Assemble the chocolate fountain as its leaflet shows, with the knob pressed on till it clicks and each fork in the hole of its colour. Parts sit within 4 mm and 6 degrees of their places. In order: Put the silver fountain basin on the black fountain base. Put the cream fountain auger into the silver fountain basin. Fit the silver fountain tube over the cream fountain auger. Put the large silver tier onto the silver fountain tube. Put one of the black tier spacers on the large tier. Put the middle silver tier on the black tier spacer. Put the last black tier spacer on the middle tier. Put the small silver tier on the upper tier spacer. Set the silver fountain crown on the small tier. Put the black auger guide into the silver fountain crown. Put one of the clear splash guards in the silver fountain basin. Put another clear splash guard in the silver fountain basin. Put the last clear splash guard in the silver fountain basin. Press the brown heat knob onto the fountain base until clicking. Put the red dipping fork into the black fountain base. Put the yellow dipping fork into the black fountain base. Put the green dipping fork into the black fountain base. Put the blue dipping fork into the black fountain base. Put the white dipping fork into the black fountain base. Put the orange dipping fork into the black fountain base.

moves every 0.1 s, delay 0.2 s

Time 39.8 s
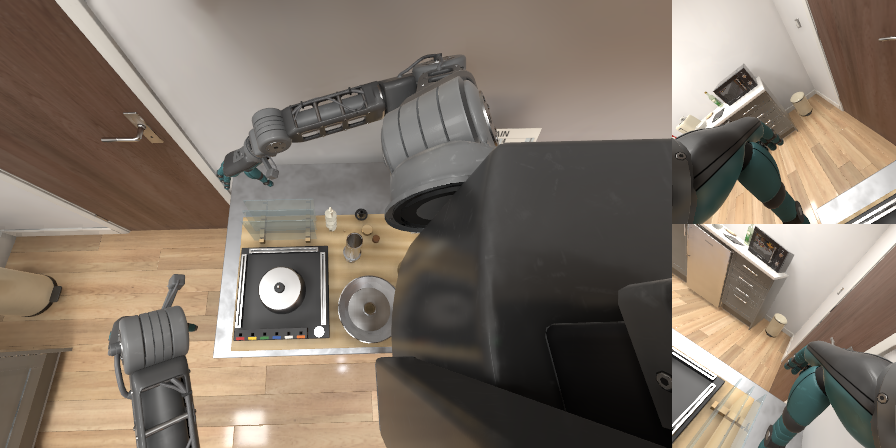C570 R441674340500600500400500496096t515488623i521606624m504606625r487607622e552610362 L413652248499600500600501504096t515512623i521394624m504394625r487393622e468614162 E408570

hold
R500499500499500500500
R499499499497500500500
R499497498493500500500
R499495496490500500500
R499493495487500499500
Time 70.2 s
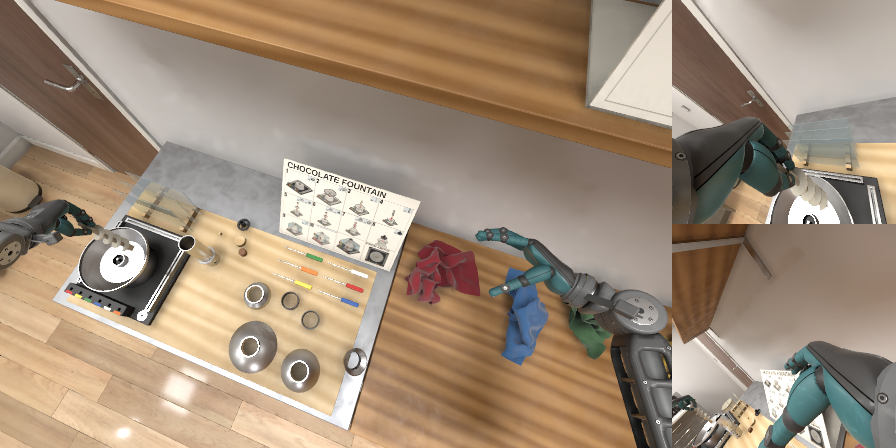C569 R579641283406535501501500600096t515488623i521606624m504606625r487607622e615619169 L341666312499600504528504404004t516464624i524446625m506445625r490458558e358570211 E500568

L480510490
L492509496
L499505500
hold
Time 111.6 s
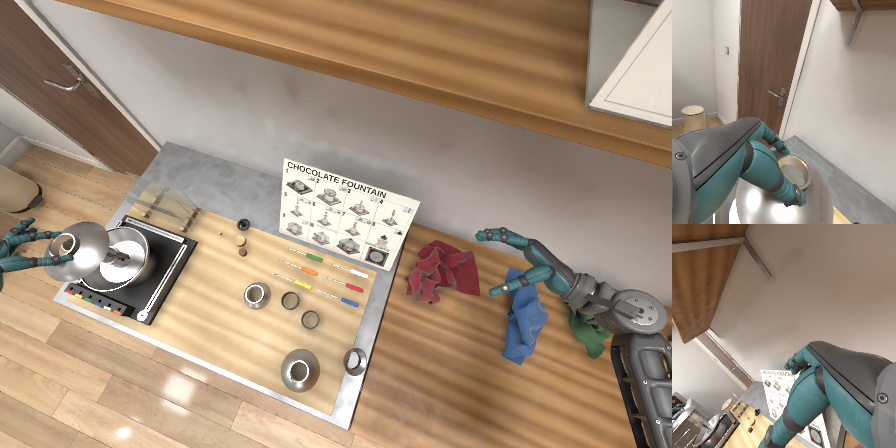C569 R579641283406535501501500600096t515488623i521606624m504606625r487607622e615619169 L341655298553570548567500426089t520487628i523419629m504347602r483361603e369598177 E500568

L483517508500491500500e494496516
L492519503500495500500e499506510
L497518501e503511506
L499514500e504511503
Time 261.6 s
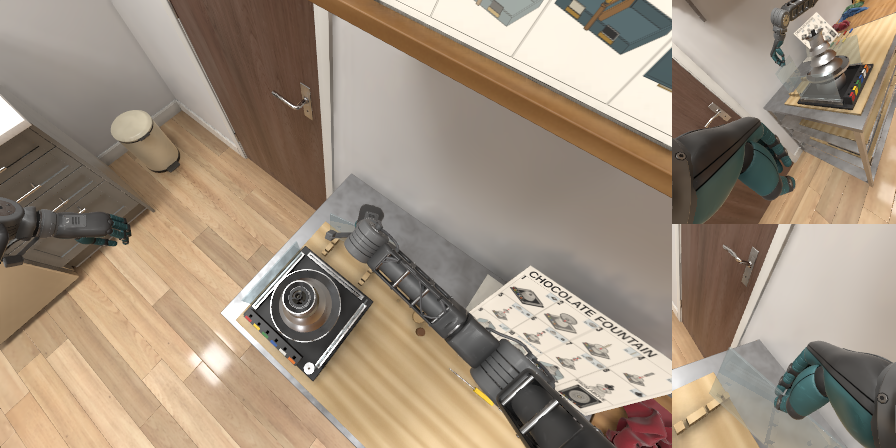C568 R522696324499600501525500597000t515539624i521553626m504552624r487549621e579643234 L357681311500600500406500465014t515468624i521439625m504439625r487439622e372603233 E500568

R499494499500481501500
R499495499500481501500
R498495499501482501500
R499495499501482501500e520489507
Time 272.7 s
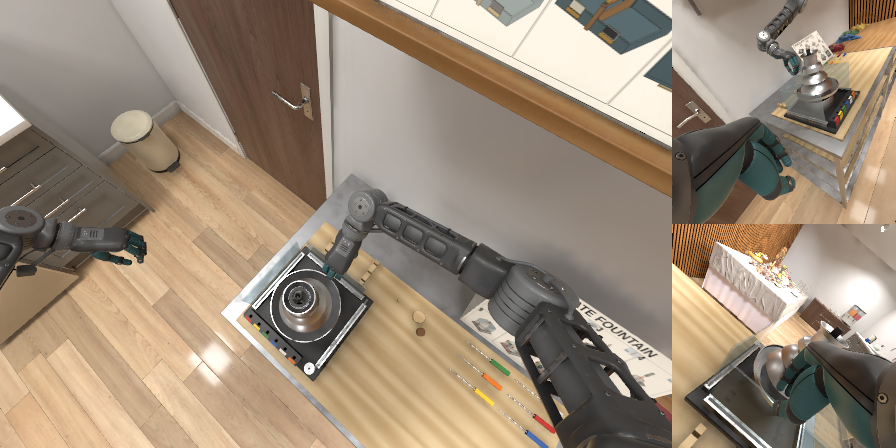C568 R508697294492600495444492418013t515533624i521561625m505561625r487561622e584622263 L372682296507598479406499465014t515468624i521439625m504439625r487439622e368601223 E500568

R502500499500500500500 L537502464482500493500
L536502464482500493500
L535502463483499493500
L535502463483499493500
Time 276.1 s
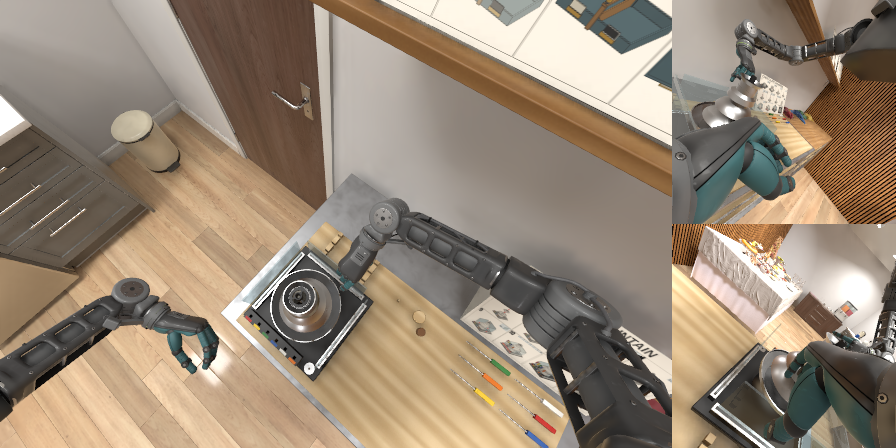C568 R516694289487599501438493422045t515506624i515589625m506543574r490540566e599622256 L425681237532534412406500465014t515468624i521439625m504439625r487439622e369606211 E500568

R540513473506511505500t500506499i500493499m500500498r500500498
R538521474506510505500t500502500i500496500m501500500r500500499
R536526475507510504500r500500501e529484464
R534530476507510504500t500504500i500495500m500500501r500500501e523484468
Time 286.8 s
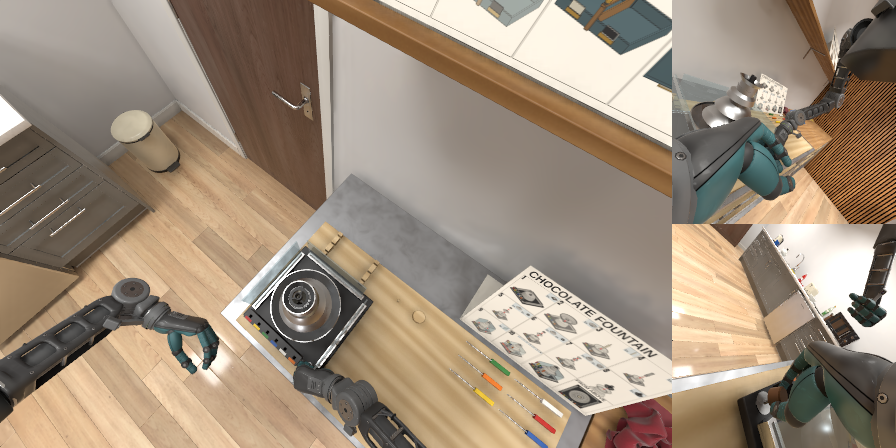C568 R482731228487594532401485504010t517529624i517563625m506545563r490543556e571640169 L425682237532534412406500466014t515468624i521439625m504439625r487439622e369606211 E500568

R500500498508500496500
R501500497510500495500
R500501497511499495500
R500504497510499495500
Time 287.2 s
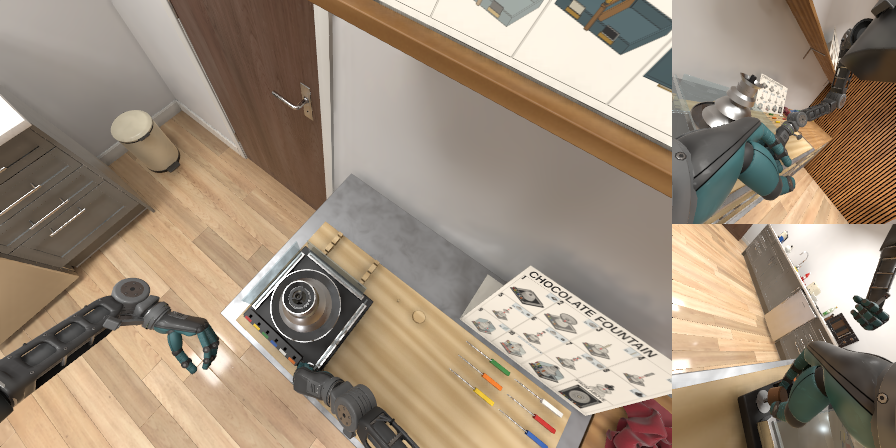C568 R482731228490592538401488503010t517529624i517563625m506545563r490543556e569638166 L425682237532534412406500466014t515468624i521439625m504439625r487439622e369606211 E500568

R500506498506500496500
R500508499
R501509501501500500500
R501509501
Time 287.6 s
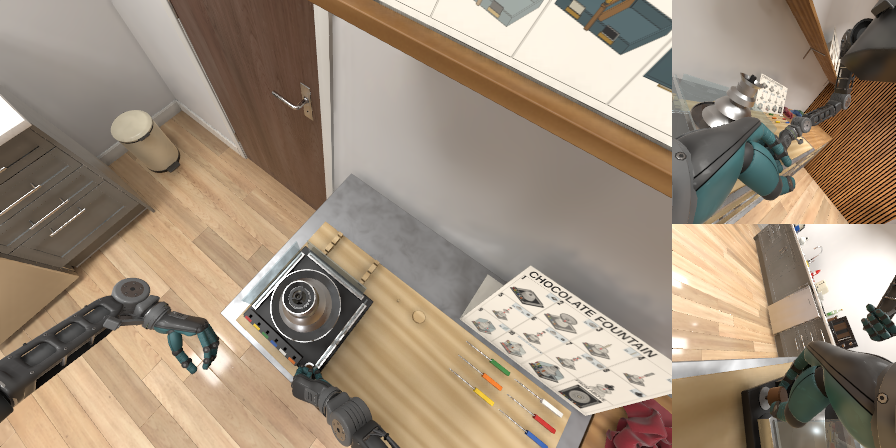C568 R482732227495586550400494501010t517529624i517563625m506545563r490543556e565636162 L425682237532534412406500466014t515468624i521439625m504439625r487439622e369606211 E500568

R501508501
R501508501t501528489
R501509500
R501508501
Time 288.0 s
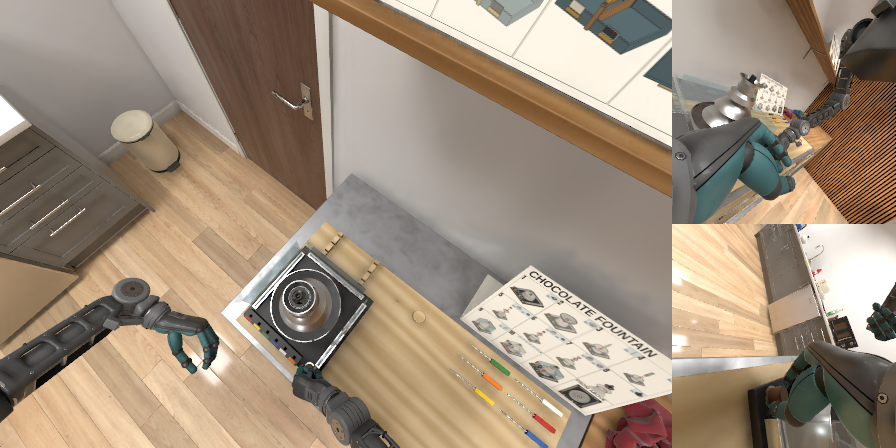C568 R482735227495586551400494501009t518529624i517563625m506545563r490543556e565637164 L425682237532534412406500466014t515468624i521439625m504439625r487439622e369606211 E500568

R501507501
hold
R501502501
R501498501
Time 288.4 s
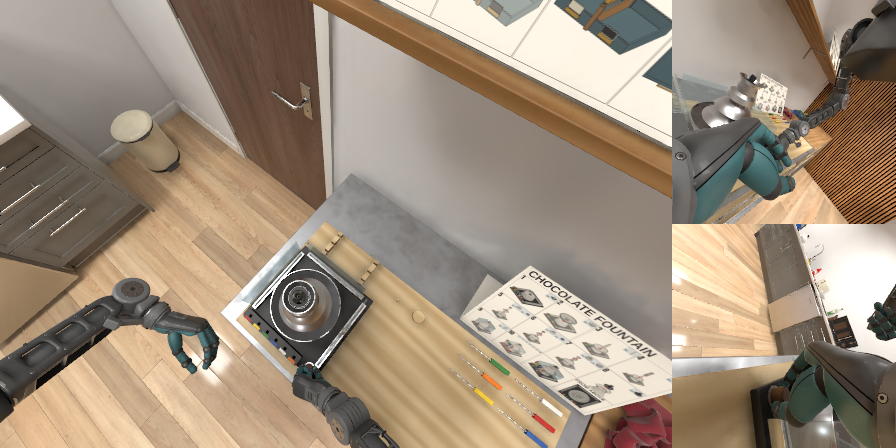C568 R482736227496586551400494501008t516530623i516563625m506545563r490543556e565638165 L425682237532534412406500466014t515468624i521439625m504439625r487439622e369606211 E500568

R501495501
R501492501t500524491i503473489m500501499
Rt500526490i504472487
Rt499528489i503470486
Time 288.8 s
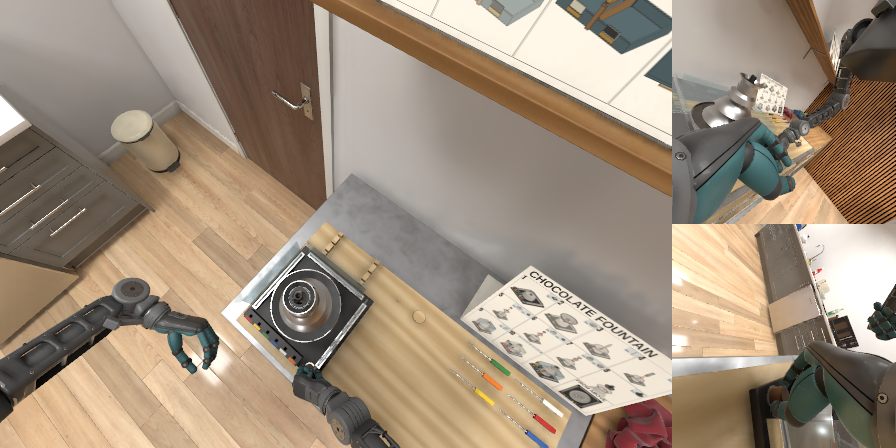C568 R482735227496586551400494501009t518530624i517563625m506545563r490543556e565637164 L425681237532534412406500466014t515468624i521439625m504439625r487439622e369606211 E500568

R500495500t499527489
hold
hold
hold
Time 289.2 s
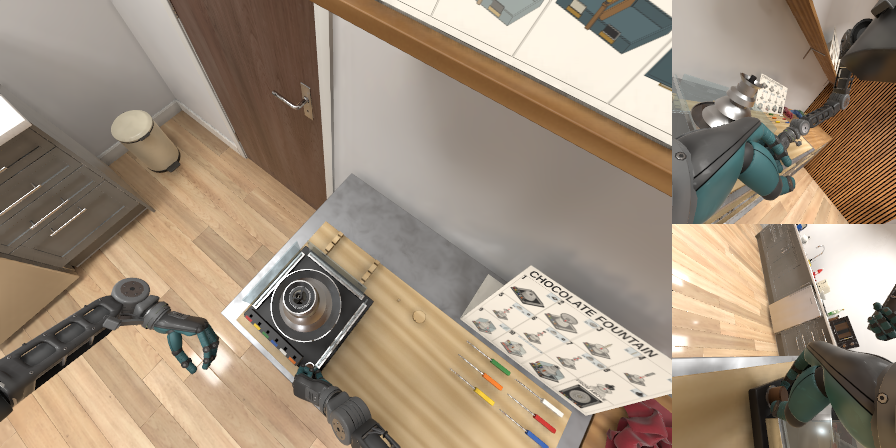C568 R482734227496586550400495501009t518530624i516564626m506546562r490543556e565637164 L425681237532534412406500466014t515468624i521439625m504439625r487439622e369606211 E500568

hold
Rt499514496i501483495
Rt500501500i500499500
Rt500498500i500502500
Rt500496500i501504500
Rt497494500i500506499m500499503r500499502
Rt495493500i499505499m500498507r500498506
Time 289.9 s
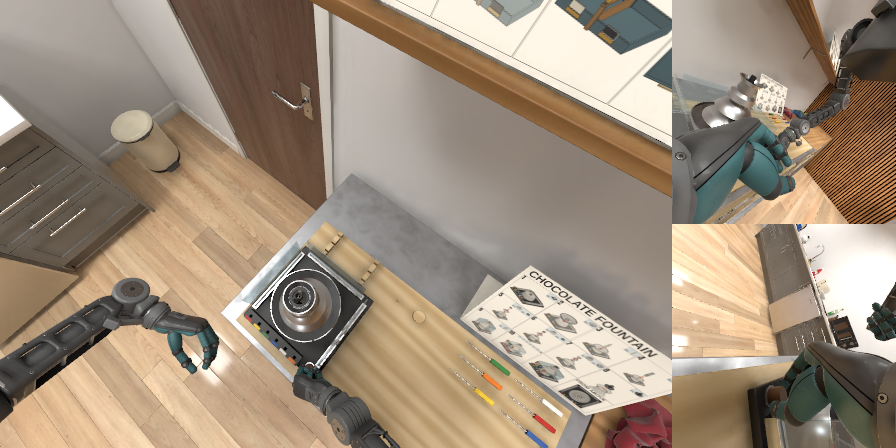C568 R482734227495586551400494501012t520529624i516566626m506546562r490543556e565637164 L425681237532534412406500465014t515468624i521439625m504439625r487439622e369606211 E500568

Rt494493500i499502499m500498507r500497507
Rt493493501i499500500m500499507r500498507
Rt492493501m500500505
Rt492493501m500500504r500500503
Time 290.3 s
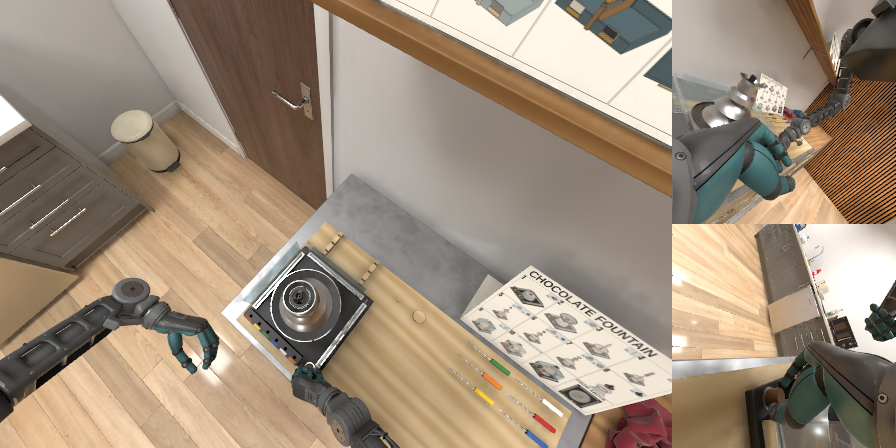C568 R482733227495586551400494501016t519526623i516571625m506544568r490541561e565637163 L425682237532534412406500466014t515468624i521439625m504439625r487439622e369606211 E500568

Rt492492501
hold
Rt492492501
R502497504t491492500 L500500501500499500500
R502492504 L499501501500497500500
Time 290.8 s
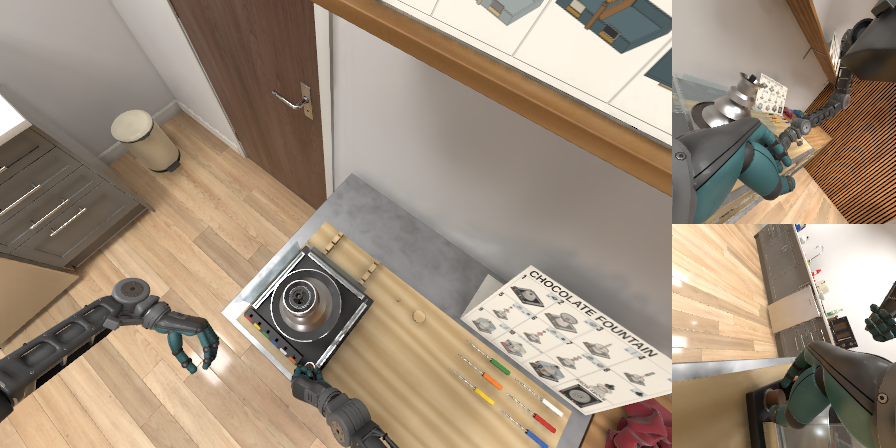C568 R482733226495586550400494501017t517525624i516571626m506543574r490540566e565636163 L425681237532534412406500466014t515468624i521439625m504439625r487439622e369606211 E500568

R502485504t491491500 L496501502500493500500
R500479503500498499500 L493501502500490500500
R494472502501494499500t497495500 L490502501500487500500
R489463503502489500500t499497500e505495493 L488503503500483500500
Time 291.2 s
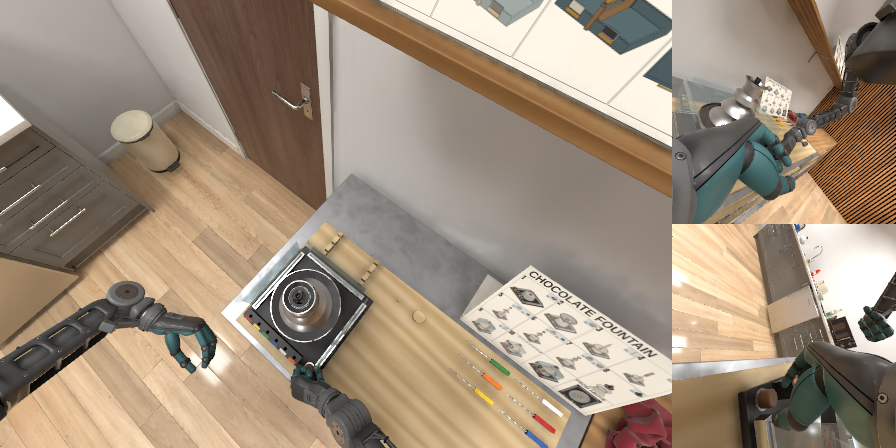C568 R482729226495586550400494501021t511521624i516571626m506543574r490540566e565635161 L423682237539534414409500459014t515468624i521439625m504439625r487439622e368605210 E500568

R485456504502486500500t501500500e507498497 L486503503500481500500
R484452506502484499500t502502500e508502503 L484503502500481500500
R485452511503484499500t504505500e513510515 L482503503500482501500
R487452517503484500500t504505500e522519533 L480503504500482501500
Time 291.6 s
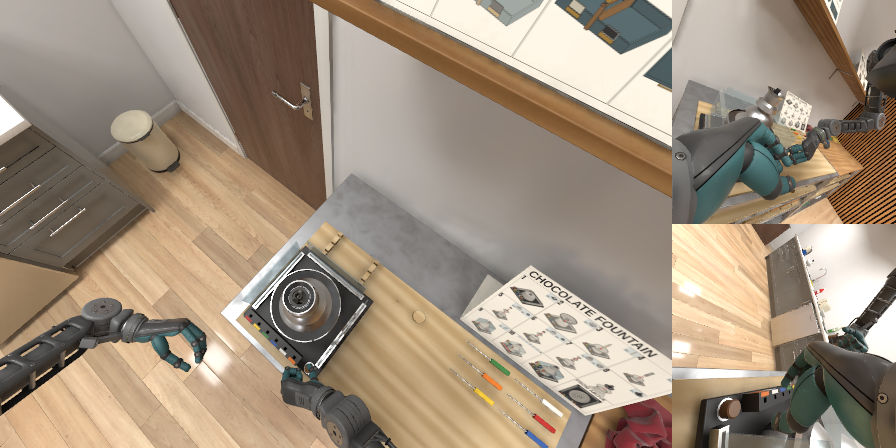C568 R476712228487585551401495484024t510518624i516571626m506543574r490540566e567633158 L419683239559534427422500437014t515468624i521439625m504439625r487439622e366600206 E500568

R491453521502484500500e523523544 L479504503501481500500e498494487
R494455523502484500500 L477504503501481500500e501499482
R496457526502485501500t501501500 L476504502500482500500e503503479
R498458530501485501500 L475504503500482500500e505506476
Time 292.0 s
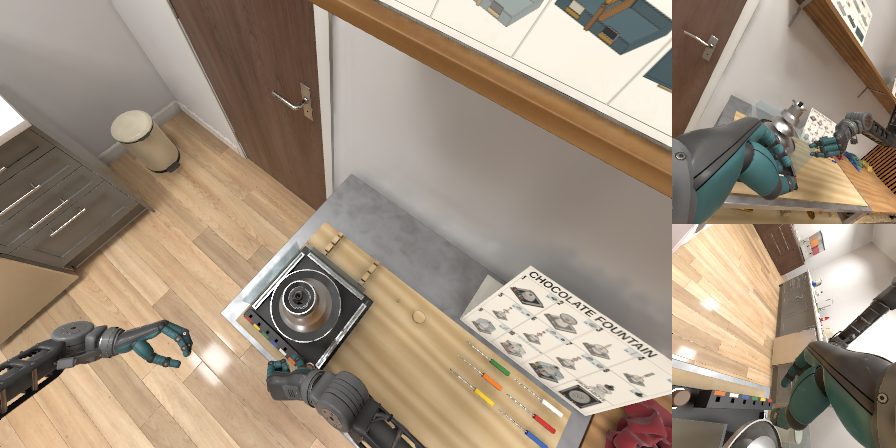C568 R471691236476583550408497460019t514523625i516571626m506543574r490540566e574640169 L410685241577535446443500418014t515468624i521439625m504439625r487439622e364596202 E500568

R502460533502485501500 L475504503500481499500e508509473
R505461535502485501500e505510560 L473503501500481499500e511510471
R511468537502485501500e513505567 L472502500500481500500e512510471
R518475541502485500500e513500561 L472501499500482500500e513510471
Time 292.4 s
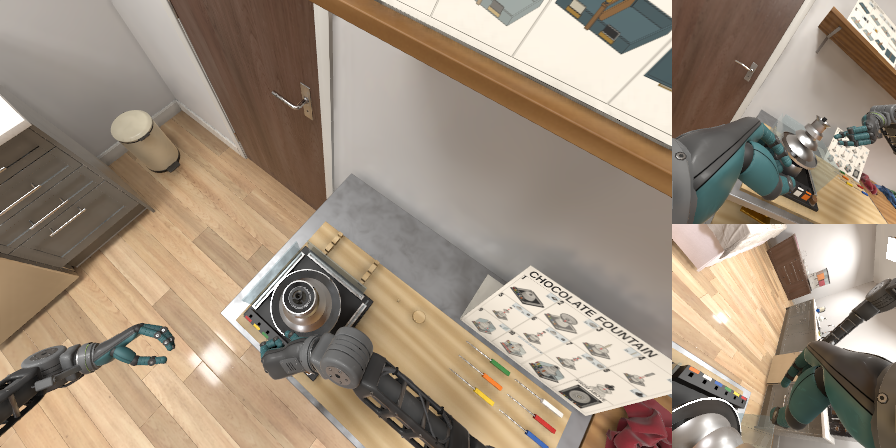C568 R471671251463581545421497439019t515523625i515571626m506543574r490540566e576647196 L398686243590534473471500404014t515468624i521439625m504439625r487439622e368599188 E500568

R525483541501485501500e513496549 L471500497500482500500e515511472
R529491540501486501500e515493539 L470500495500481500500e517511472
R534497539501487501500e517491533 L470499494500481500500e519512473
R536499537501487501500e518489528 L470498492500481500500e520512474
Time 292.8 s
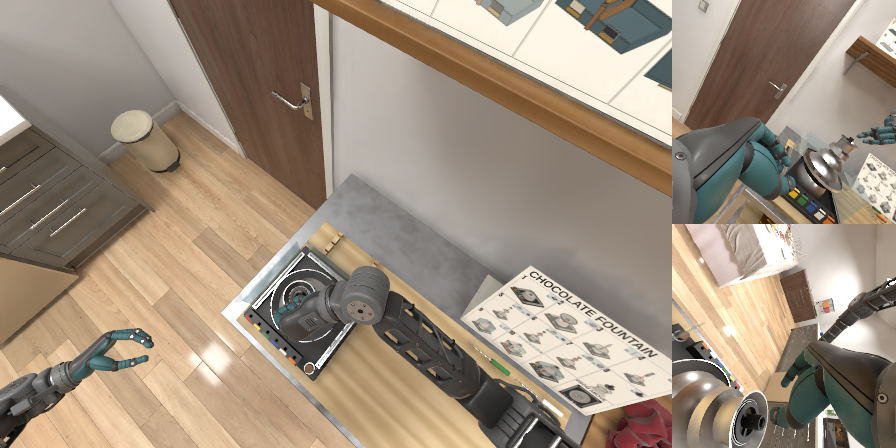C568 R479664266454580538434498424018t515523625i516571626m506543574r490540566e581647214 L387686243594535496495500400014t515468624i521439625m504439625r487439622e372602179 E500568

R538502535501487501500e517489525 L471496491500481500500e522511475
R540505533502487501500 L472496490500482500500e523511477
R537506529501488502500 L473495490500482500500e524512479
R532505524501490501500 L473494490500481499500e525512480
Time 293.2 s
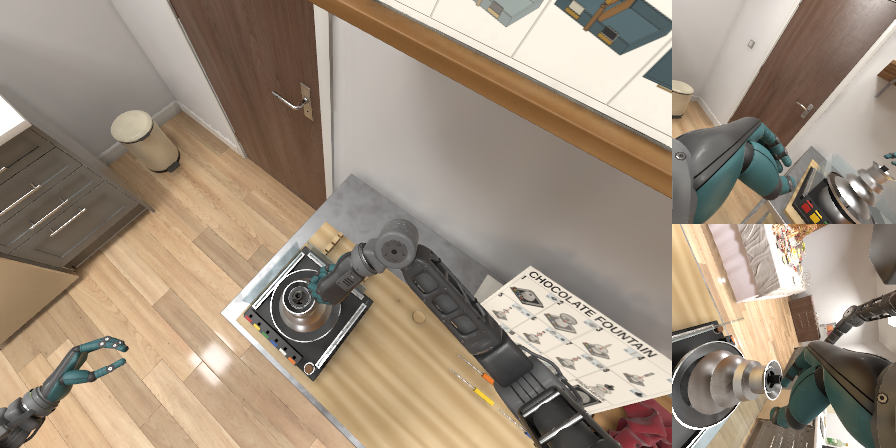C568 R497665284445578529453499412018t515523625i516571626m506543574r490540566e590641229 L372685240590535525527500404014t515468624i521439625m504439625r487439622e383609165 E500568

R524505518501493500500 L475494489500482500500e524511482
R516504512501495500500 L478495490500485500500e521510487
R509502507500497500500 L483496493500488500500e516508492
R504501503500499500500 L488497496501492500500e511506495
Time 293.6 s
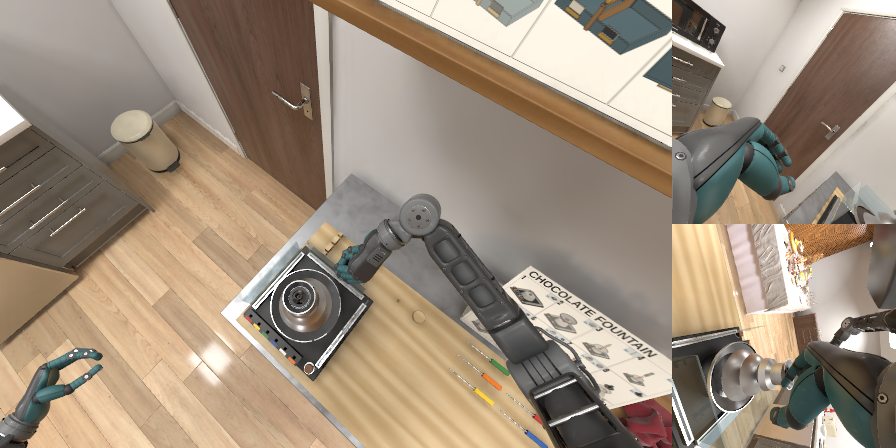C568 R508666291441577524463500407018t515523625i516571626m506543574r490540566e593638234 L362682237582534546549500413014t515468624i521439625m504439625r487439622e391612159 E500568

L493498497501496500500e508503497
L497499499500498500500
hold
hold
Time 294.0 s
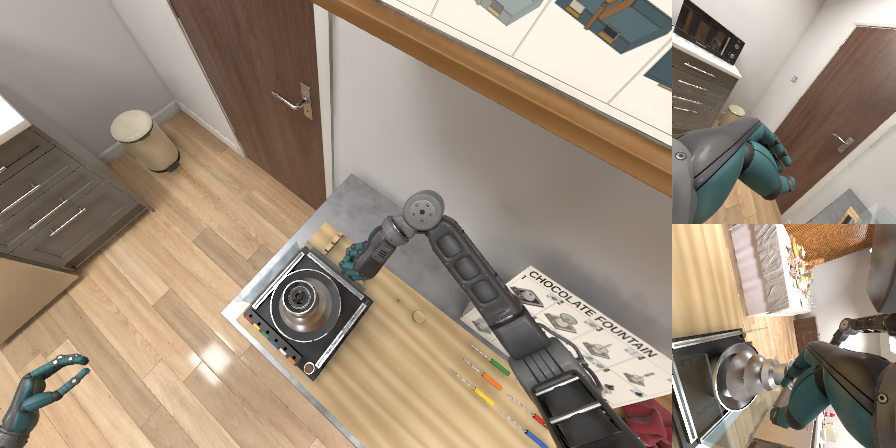C568 R509667293440577523464500407018t515523625i516571626m506543574r490540566e594638235 L357681235577534554558500418014t515468624i521439625m504439625r487439622e396615156 E500568

hold
B499498499
B495495498
B490490496
B487483493
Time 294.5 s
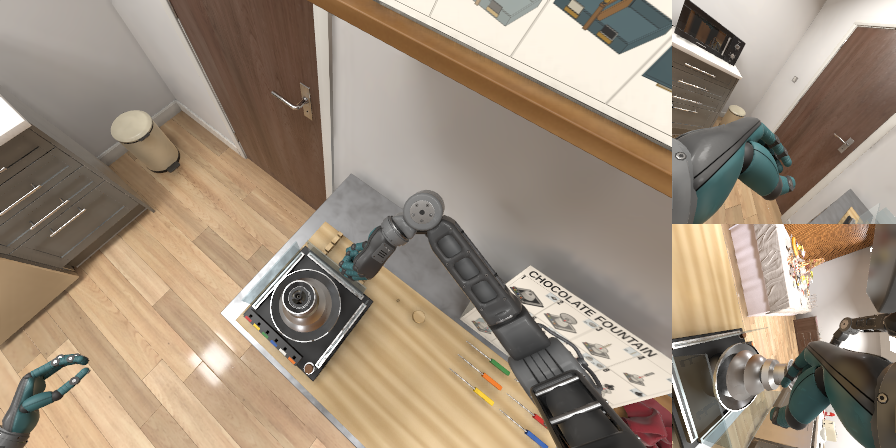C568 R510667292441577523464500407018t515523625i516571626m506543574r490540566e595638234 L357681236577534554558500418014t515468624i521439625m504439625r487439622e397615155 E500568

B482477490
B477472488
B474467486
B470462484
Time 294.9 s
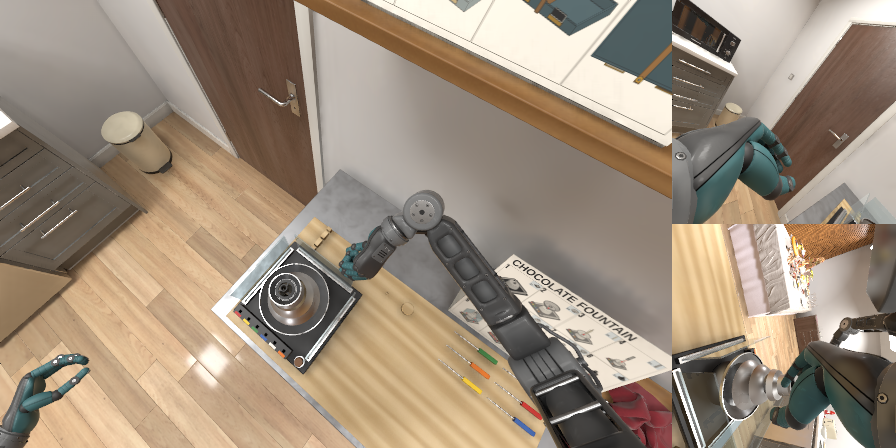C568 R507665291441577523463500407018t515523625i516571626m506543574r490540566e590636234 L354680236577534554557500418014t515468624i521439625m504439625r487439622e392613156 E500568

B467458483
B465453481
B464450479
B463447478
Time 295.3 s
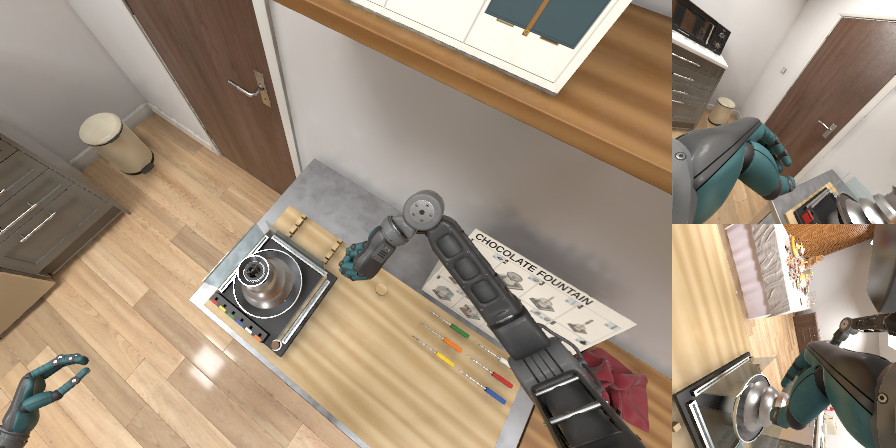C569 R510667290441577523463500407018t515523625i516571626m506543574r490540566e591638234 L356682235578534553557500418014t515468624i521439625m504439625r487439622e393615156 E500568

B462443478
B461441477
B462440477
B464439477
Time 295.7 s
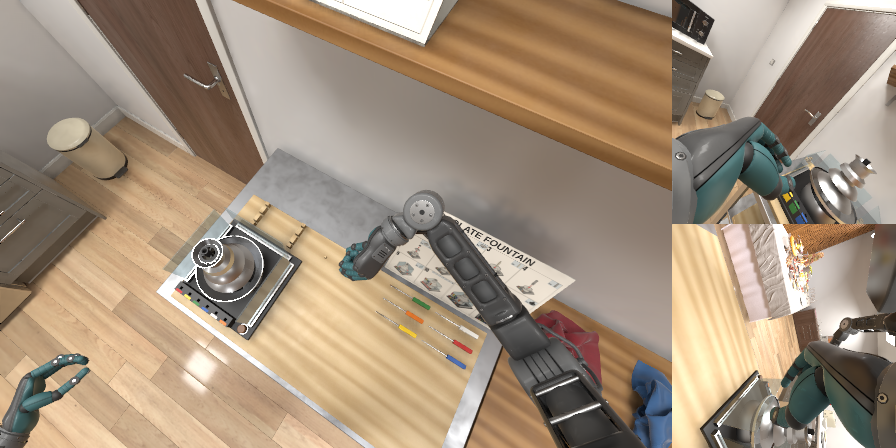C568 R510666291441577524462500407018t515523625i516571626m506543574r490540566e590637234 L356681237578534553556500417014t515468624i521439625m504439625r487439622e392614158 E500568

B465439477
B466439477
B468440478
B470443479
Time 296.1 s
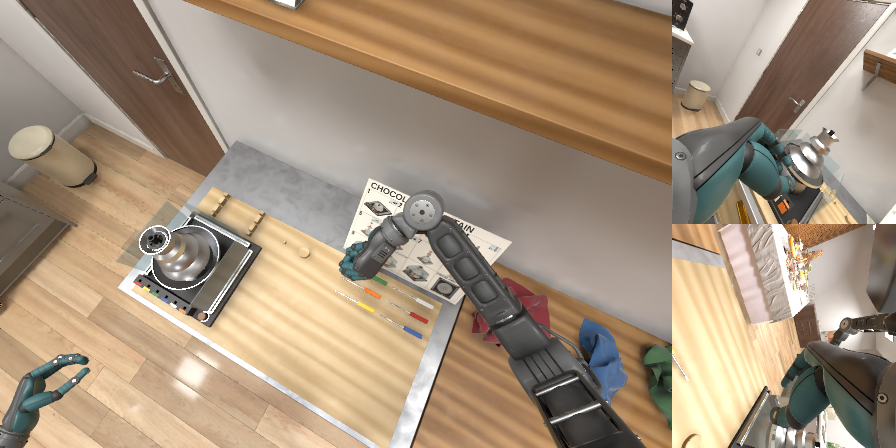C568 R511664295441577523464500407018t515523625i516571626m506543574r490540566e591634239 L358678239577534554557500418014t515468624i521439625m504439625r487439622e394612160 E500568

B473446480
B477449481
B479454483
B482459485
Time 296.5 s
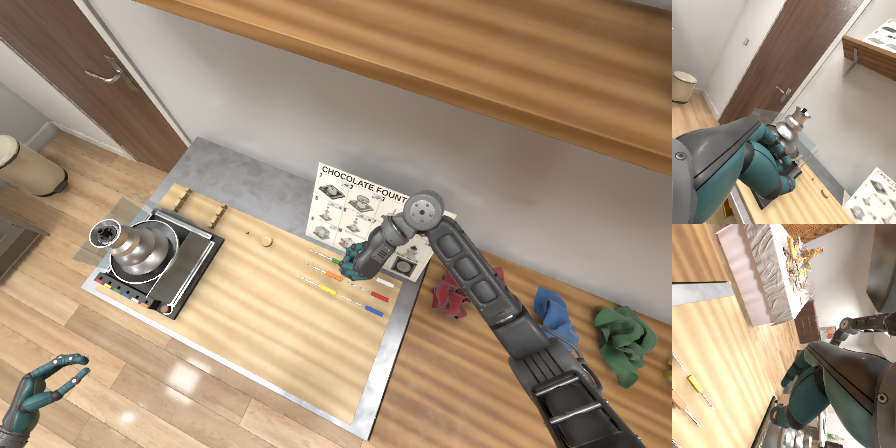C568 R516668292441577523463500407018t515523625i516571626m506543574r490540566e598639236 L363682236577534554557500418014t515468624i521439625m504439625r487439622e400616157 E500568

B485464487
B487470489
B491476492
B494483494
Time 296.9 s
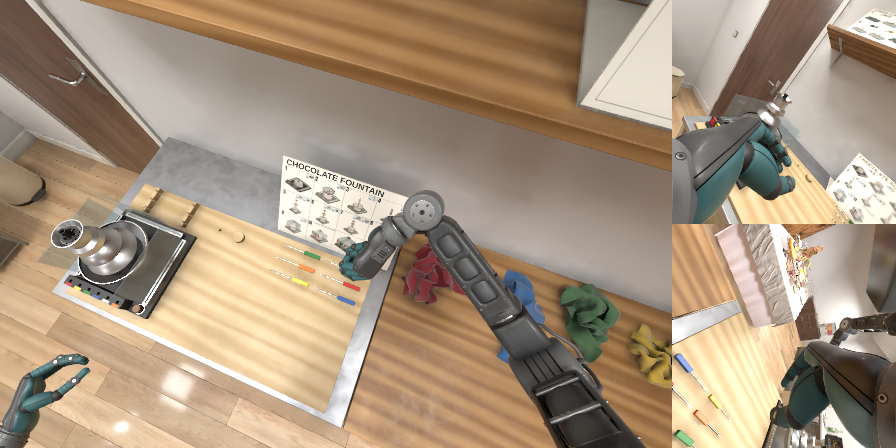C568 R504666293441577523464500407018t515523625i516571626m506543574r490540566e586637236 L351681236577534554558500418014t515468624i521439625m504439625r487439622e389614157 E500568

B496490496
hold
hold
hold
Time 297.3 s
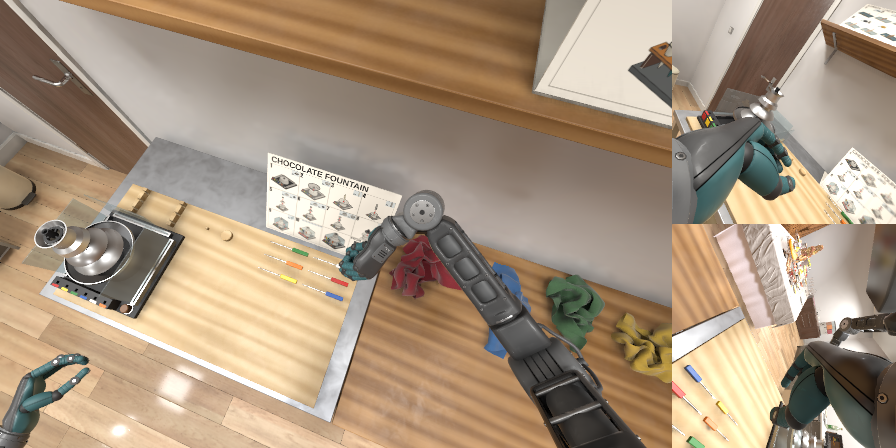C568 R513667290441577523463500407018t515523625i516571626m506543574r490540566e596638232 L359681235577534553557500418014t515468624i521439625m504439625r487439622e398615156 E500568

hold
hold
hold
hold
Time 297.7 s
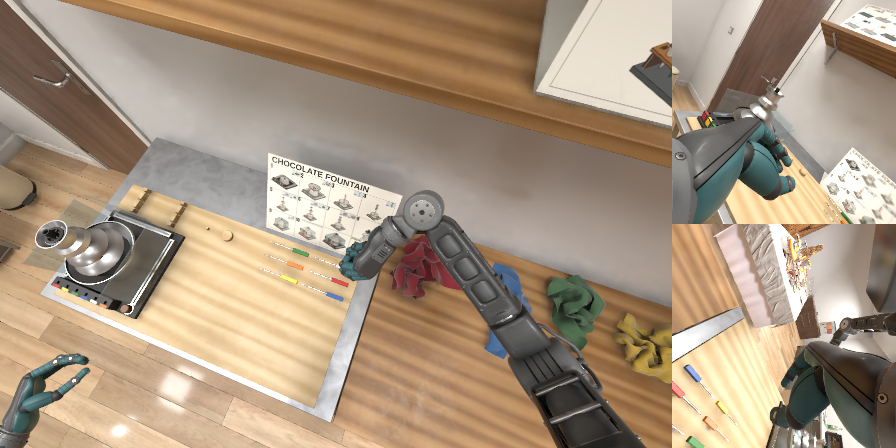C568 R512667290441577523463500407018t515523625i516571626m506543574r490540566e596638232 L359681236577534553557500418014t515468624i521439625m504439625r487439622e398615156 E500568

R500502500 L500502500
R500508500e500508500 L500508500e500508500
R500515500e500516500 L500515500e500516499
R500521499e500521500 L500521500e500521500
R500525500e500521499 L500526500e500524503
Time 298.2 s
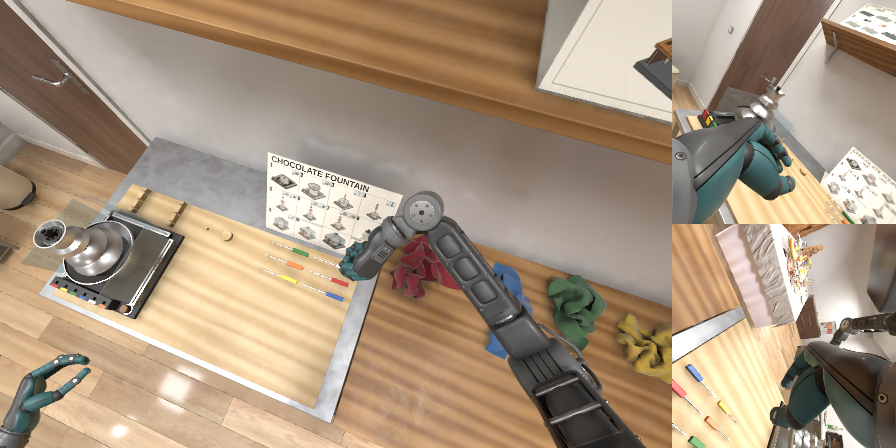C568 R512668291441577523463500407018t515523625i516571626m506543574r490540566e596638232 L359683236577534553557500418014t515468624i521439625m504439625r487439622e398615156 E500568

R500526500e500521499 L500526500e500524503
R500522500e500521500 L500522500e500521501
R500521500e500521500 L500520500e500520500
R500520500e500521500 L500519500e500520499
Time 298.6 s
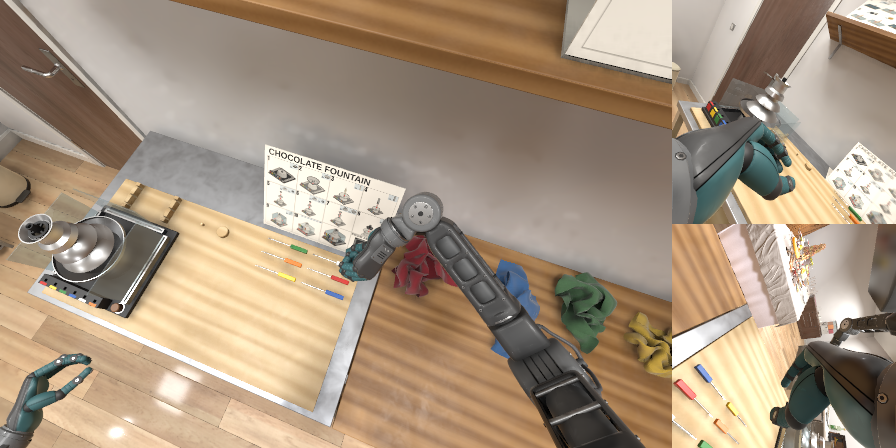C568 R507668292441577523464500407018t515523625i516571626m506543574r490540566e591636234 L354683236577534554557500418014t515468624i521439625m504439625r487439622e393615158 E500568

R500520500e500521500 L500520500e500520499
R500520500e500521500 L500520500e500520500
R500520500e500520500 L500520500e500520500
R500517500e500520501 L500518500e500519499
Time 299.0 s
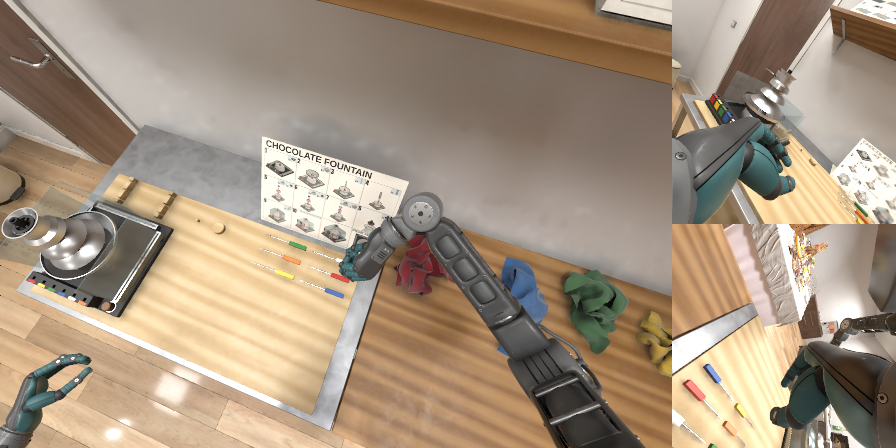C568 R505670294440577523464500407018t515523625i516571626m506543574r490540566e590639236 L352684237577534554558500418014t515468624i521439625m504439625r487439622e392617158 E500568

R500512500e501519501 L500513500e500515496
Le500508496
R500501500
hold
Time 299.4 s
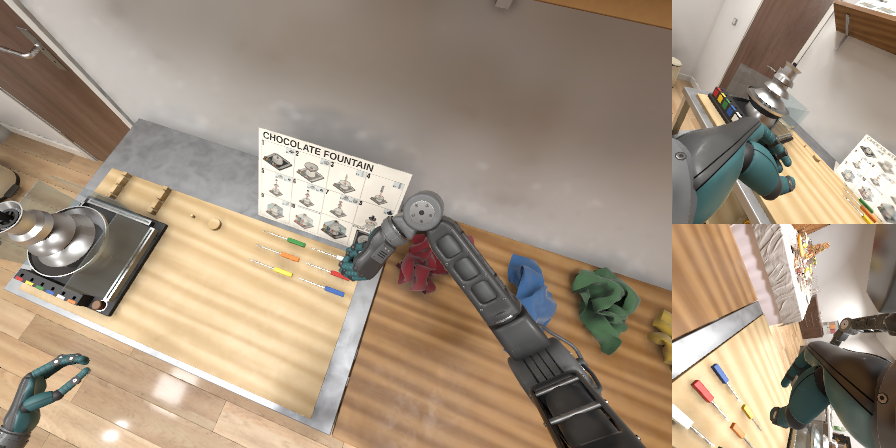C568 R505666294440577522465500406018t515523625i516571626m506543574r490540566e590637238 L353681236576534555558500419014t515468624i521439625m504439625r487439622e393614157 E500568

hold
R500501500
R500501500t500501500i499499500
R500505500t500507499i500493499r500500499
R501510500t500503500i500497500r500500501
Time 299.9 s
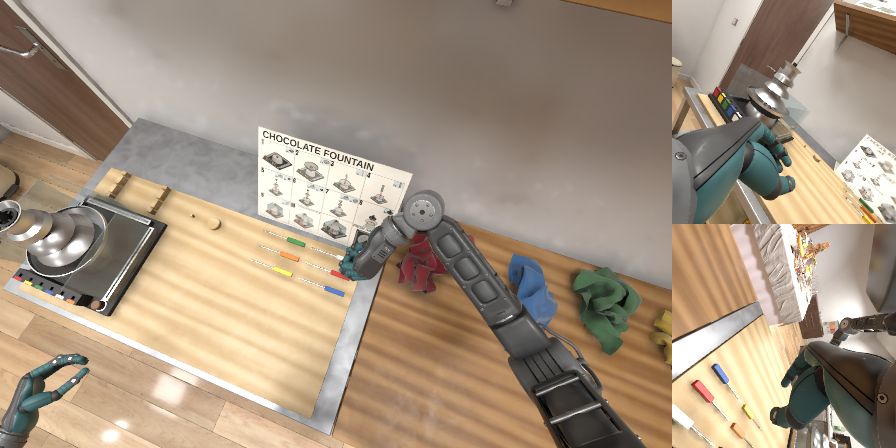C568 R505665294440577522465500406018t515523625i516571626m506543574r490540566e590636238 L353680236576534555558500419014t515468624i521439625m504439625r487439622e393613157 E500568

R503519499t501509498i501491498m500500499r500500499
R504527498t500499500i499500500m500500501r500500501
R505536497
R504543497i499504501
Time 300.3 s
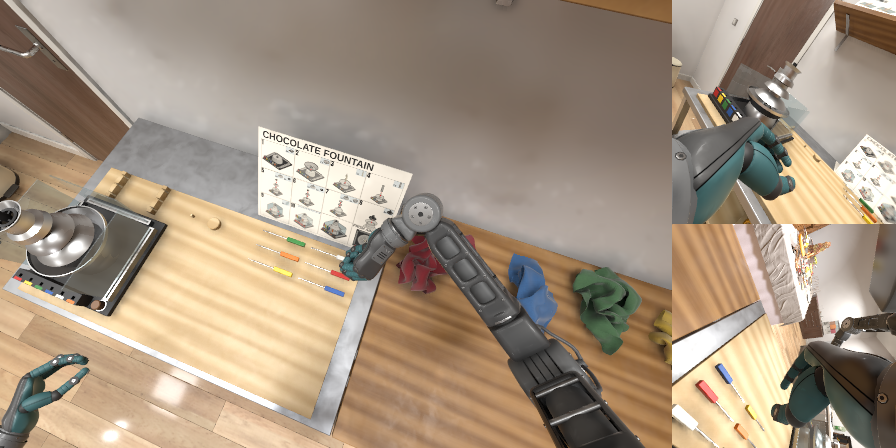C568 R505670294440577522465500406011t515528624i516566625m506543573r490540566e590637237 L353680236576534555558500419014t515468624i521439625m504439625r487439622e393613157 E500568

R503546498
R502545499
R500539500
R500531500
